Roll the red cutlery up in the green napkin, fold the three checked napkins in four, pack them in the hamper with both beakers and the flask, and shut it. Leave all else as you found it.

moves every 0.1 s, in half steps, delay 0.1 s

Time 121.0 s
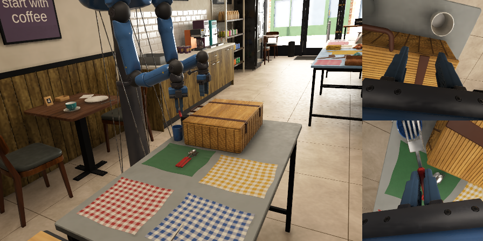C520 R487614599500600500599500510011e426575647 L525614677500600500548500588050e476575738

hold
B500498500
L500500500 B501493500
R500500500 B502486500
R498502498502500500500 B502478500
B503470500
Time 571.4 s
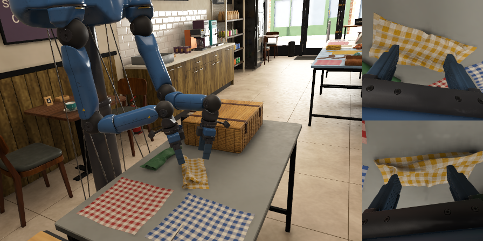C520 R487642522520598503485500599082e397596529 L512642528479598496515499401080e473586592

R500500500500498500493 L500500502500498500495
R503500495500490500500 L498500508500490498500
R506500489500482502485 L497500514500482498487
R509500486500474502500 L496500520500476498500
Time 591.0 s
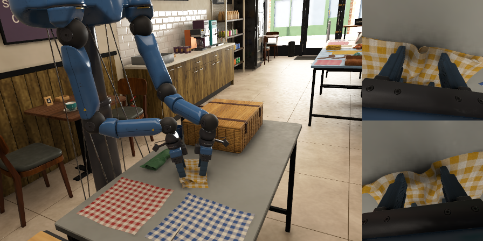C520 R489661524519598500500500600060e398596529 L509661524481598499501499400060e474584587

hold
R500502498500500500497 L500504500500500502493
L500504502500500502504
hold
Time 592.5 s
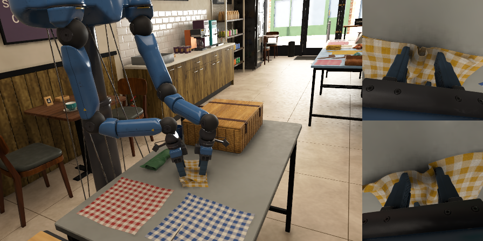C520 R489661524520598501499500600046e398596529 L509661524481598499501500400046e474584587

R500502500500500500490 L500504500500500500490
hold
R500502500500500500496 L498504500500500502496
hold
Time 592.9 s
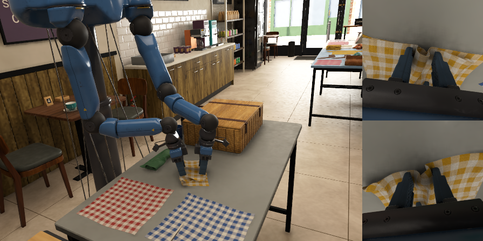C520 R489661524519598501499500600032e398596529 L509661524481598499501500400032e474584587

L500504502
hold
R500502498500500500490 L500504502500500500490
R500502498500500500490 L500504500500500500490
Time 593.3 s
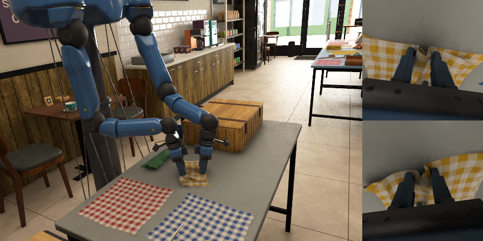C520 R489661524519598501499500600025e398596529 L509661524481598499501499400026e474584587

R500502500500500500496 L500504500500500500496
hold
L500504502500500500497
hold
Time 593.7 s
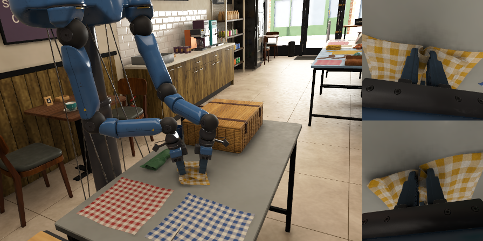C520 R489661524519598501499500600018e398596529 L509661524481598499501499400016e474584587

hold
hold
hold
hold
L500504500500500500503
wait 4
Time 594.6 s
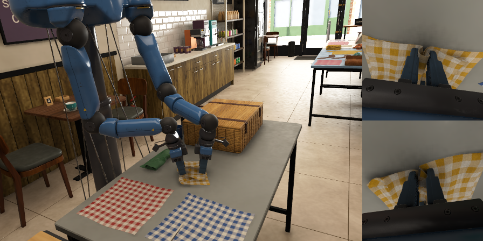C520 R489661524519598501499500600018e398596529 L509661524482598499501499400019e474584587

L500504502500500502497
hold
hold
L498504502500500500496
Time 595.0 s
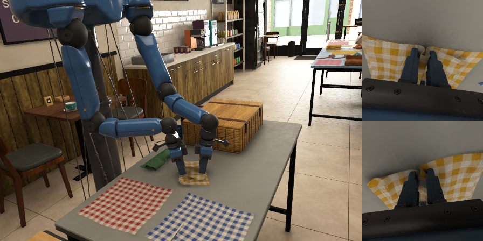C520 R489661524519598501499500600018e398596529 L509661524481598499501499400016e474584587

hold
L500504500500500500503
hold
hold
hold
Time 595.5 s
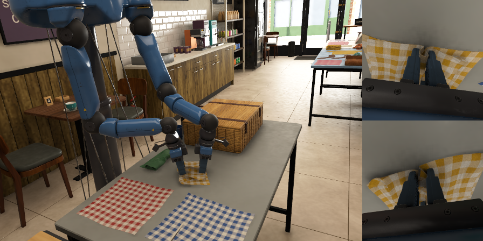C520 R489661524519598501499500600018e398596529 L509661524481598499501499400015e474584587

hold
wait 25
R500502500500502500491 L500504502500500500491
R500502500500502500491 L500504502500500500491
R500502500500500500491 L500504502502500500491
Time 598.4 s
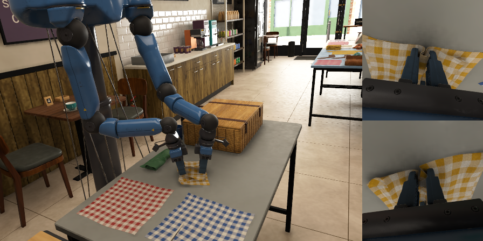C520 R489661524519598501500500600016e398596529 L509661524482598499501499400016e474584587

R500502500500498500495 L498504502502500500494
R500502500500500500495 L498504500500500502494
L500504500500500502495
L500504502500500500495
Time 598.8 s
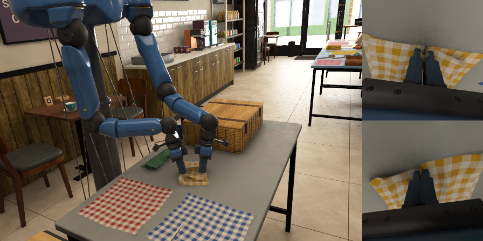C520 R489661524519598500500500600003e398596529 L509661524481598499501499400010e474584587

L500504502500500500495
hold
hold
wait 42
R498492500 L500492502
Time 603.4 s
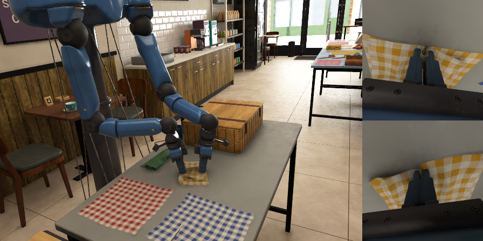C520 R489661524519598500500500600003e398596529 L509661524481598499501499400010e474584587

R498480500 L500480502
R500470500 L500470500
R500466500 L500466500
R500464500 L500466500
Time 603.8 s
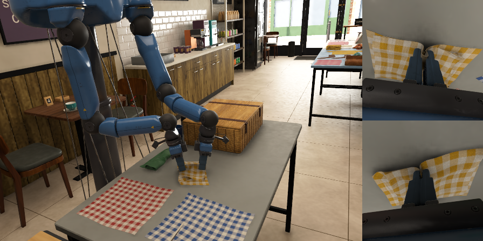C520 R489656524519598501500500600003e397596529 L509656525481598499501499400010e473585588

R500464500498498500500 L500466500
R502464498 L502464502500498500500
R502464498498496502500 L503462503498496500500
R505464497498492500500 L505462503498494500500
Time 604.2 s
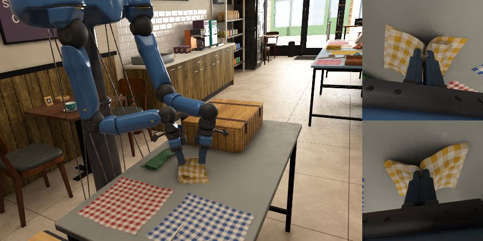C520 R489648524519598500498501600003e398596529 L510648525481598498502499400010e472585589

R507462497498490500500 L505462503498492500500
R509460498496488499500 L507462506496488501500
R511460496496486499500 L509462508496484501500
R514462493494480499500 L512462509494480499500
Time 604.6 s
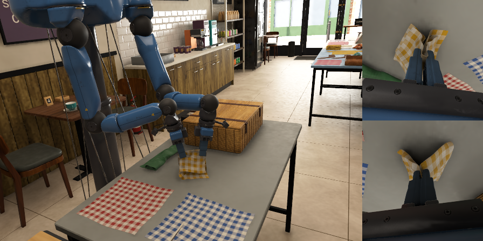C520 R490639523520598499490503599003e400596529 L511640526482598494510496401010e472586591

R518464492492476498500 L517464508494476499500
R522472490492474498500 L519472508494474499500
R525480489494472499500 L518480510495472497500
R527488489495472497500 L518486510495472497500
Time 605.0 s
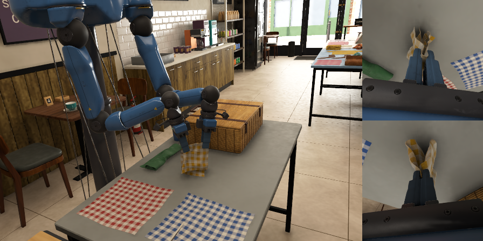C520 R495633521521598498472508596003e404595528 L515632528485598486528491405010e472587594

R527492489495472497500 L519490508495472497500
R527496489495472497500 L519496508495472497500
R527496489495472495500 L519498508495472495500
R529498490495472495500 L519498506495472495500
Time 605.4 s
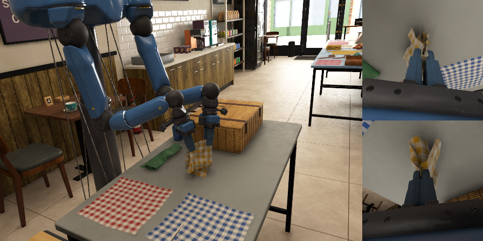C520 R501631519524597499452513587003e410595527 L519631530491597480548486413010e470589598

R529498490495472497500 L519498506495472497500
R529498490495470497500 L517498508495472497500
R531498490495470497500 L517500508495470497500
R530498492495472495500 L517500506495470497500
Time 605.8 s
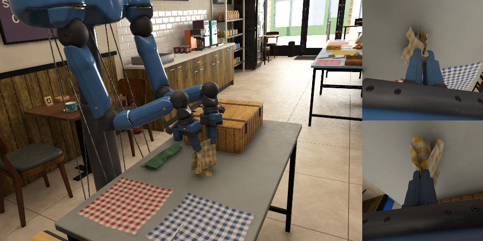C520 R508631517527596501434518573003e414594526 L523630531499597475566482427010e469590601

R530498492495472495500 L515498505497472495500
R530498492497472497500 L515498505497472495500
R530496492497474497500 L513500505495474497500
R524498493495478497500 L511500504495478497500
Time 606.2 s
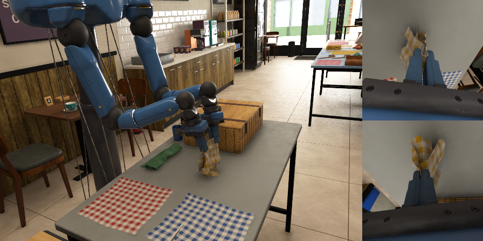C520 R515630515529596504419522554003e421592525 L527630532508595471581477446010e466592604

R517498495497484497500 L510498502497484497500
R509498498498492498500 L504498501498492498500
L500500500500498500500
hold
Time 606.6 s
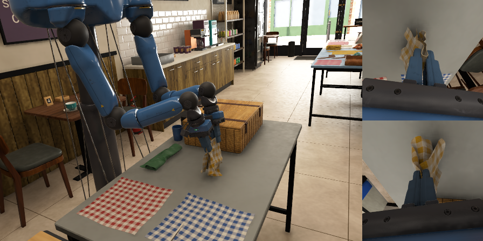C520 R518630514530595505415524548003e423591524 L528630532512595471584475453010e466592604

R500498500500500500500
hold
hold
hold
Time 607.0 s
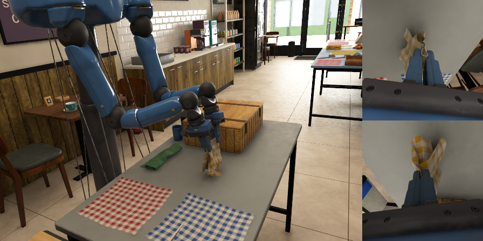C520 R518630514530595505415524548003e423591524 L528630532511595471584475452010e466592604

hold
hold
hold
R498502502494500491500 L498500502494500491500
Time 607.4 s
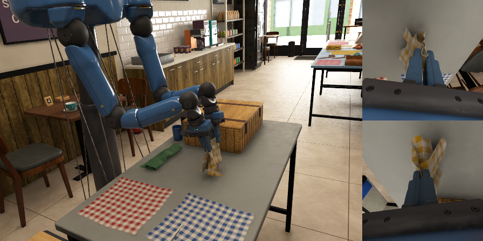C520 R518630514530595505415524548003e423591524 L528630532511595471584475452010e466592604

R495504503490500479500 L497502503490500479500
R493504505487500477500 L493504505487500475500
R493504503487500477500 L493504505487498475500
R491508504487500475500 L491510506487498477500
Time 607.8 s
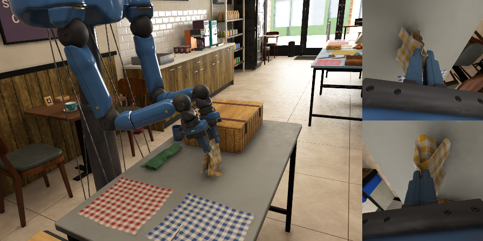C520 R517631514543590497420539545003e416593526 L527631533525590464580460455009e460594610

R487514505487500475500 L489514506487500477500
R482518508487500477500 L484518509487500477500
R477520512487500477500 L479520514487500477500
R470522516490500481500 L470522518490500481500
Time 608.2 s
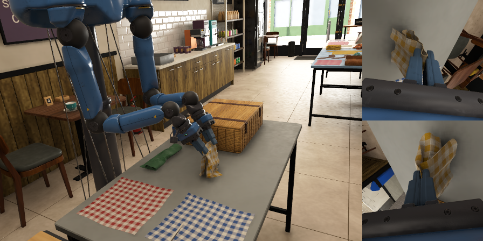C520 R513635516560579488430560539003e398596529 L524635535542578454570440461009e447596623

R465524521493500486500 L465524519493500486500
R463526521494500491500 L463526521494500491500
R463530519495500493500 L465530521495500493500
R468532518497500493500 L466532517497500493500
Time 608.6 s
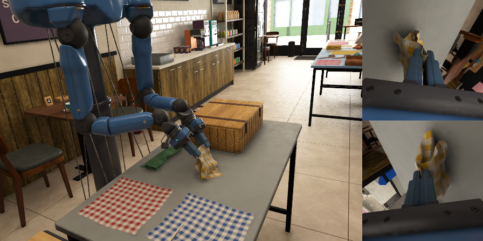C520 R506640521566573484435567536003e389596529 L516640539548573451565433464009e441596630

R468534518497500493500 L468534518497500495500
R470534516497500495500 L470536518497502495500
R472534517497500495500 L472534517497502495500
R472534515497500495500 L472534515497500495500
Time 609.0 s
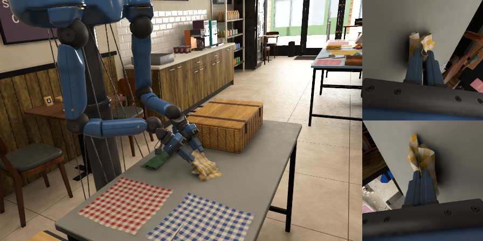C520 R500647524569570482438570535003e381595528 L509648543551569449562429466009e437594638

R475534513499498496500 L477534512497500495500
R479532512499498496500 L479534510499500496500
R481530510498500498500 L481530510
R486526507 L486524509
